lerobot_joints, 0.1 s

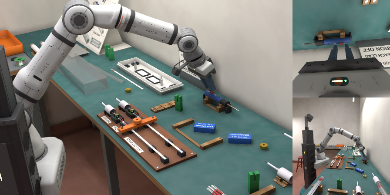R joints 83 35 81 12 41 -26, 181 -689 72, 19 -38 -91, 90 44 1, 24. Torso joints 305. Base. Camera -1293 -430 761, 90 -1 -43, -5 -100 -8
{"j1.pos": 82.6, "j2.pos": 35.1, "j3.pos": 80.5, "j4.pos": 12.2, "j5.pos": 41.4, "j6.pos": -26.3, "grip.pos": 22, "t1.pos": 305.0, "forward.pos": 0.0, "left.pos": 0.0, "turn_left.pos": 0.0}

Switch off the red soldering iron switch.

{"j1.pos": 82.9, "j2.pos": 33.7, "j3.pos": 81.2, "j4.pos": 12.2, "j5.pos": 42.2, "j6.pos": -26.5, "grip.pos": 22, "t1.pos": 305.2, "forward.pos": -0.1, "left.pos": 0.0, "turn_left.pos": 0.0}
